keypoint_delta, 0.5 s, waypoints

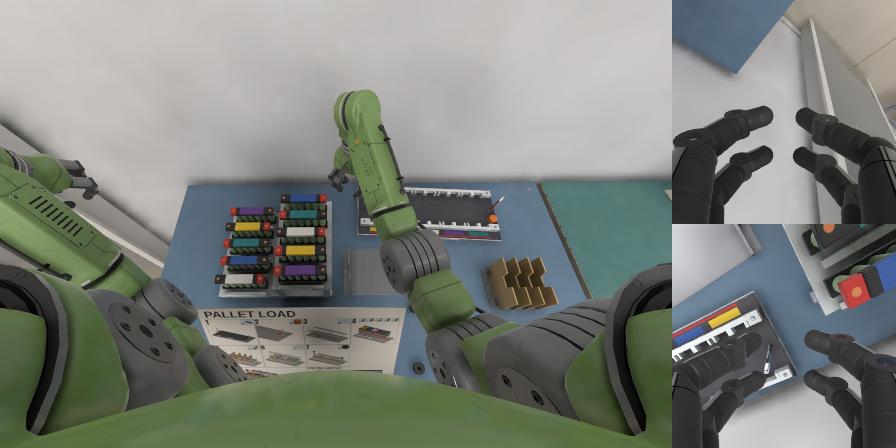R 43 622 448, 0 100 0, -89 0 46, 32, tips 18 -24 146, 18 24 147, -18 24 146, -18 -24 146. L -518 438 302, -32 87 38, -76 0 -65, 17, tips 18 16 146, 18 -17 147, -18 -17 146, -18 16 146. Base. Head 0 62. Camera 820, 0 88 47, 100 0 0

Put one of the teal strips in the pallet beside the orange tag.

R410450457473499474528499523t500500500i500500500m500500500r500501500 L500500500497500497504500503t500500500i500500500m500500500r500500500 B500500500 E501500
